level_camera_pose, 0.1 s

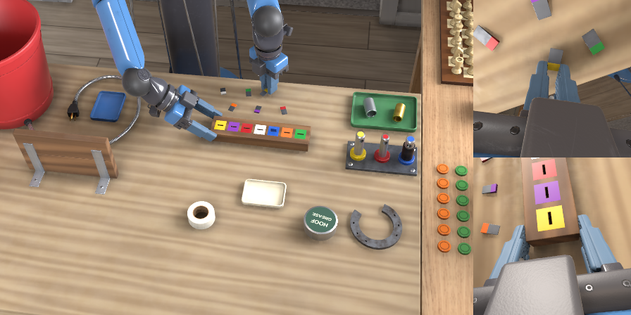R -130 1312 1138, 78 61 -14, -18 0 -98, 60. L 17 1317 1273, 0 100 0, -70 0 72, 13. Camera 1338, -4 79 62, 100 5 0
R467828534578561486482500402060 L504829568500600500430500572013

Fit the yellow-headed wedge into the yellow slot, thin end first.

R467829535577562486481500402050 L504829568500600500430500572000
